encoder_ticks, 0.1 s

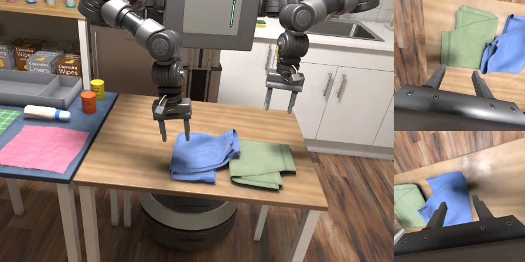R joints 99 21 -114 90 -60 10 -12, 571 -140 125, 3 17 -99, -14 -98 -17, 60. L joints 111 27 -113 111 -70 10 -22, 500 193 201, 4 0 -100, -26 -97 -1, 62. Torso joints 755. Base. Camera 1491 -213 723, -84 12 -53, 9 99 9
3171,2287,753,3068,1369,2164,1915,60,3305,2352,764,3316,1246,2160,1797,62,755,0,0,2048

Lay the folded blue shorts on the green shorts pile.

3166,2286,751,3064,1372,2161,1912,60,3289,2312,782,3326,1249,2138,1868,62,755,0,0,2048
